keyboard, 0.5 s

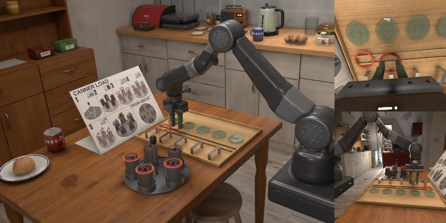R -11 723 1492, 0 100 0, 76 0 -65, 31. Base. Camera 1536, -3 40 92, 100 8 0

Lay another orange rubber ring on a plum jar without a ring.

> a48 r51 s103 z4
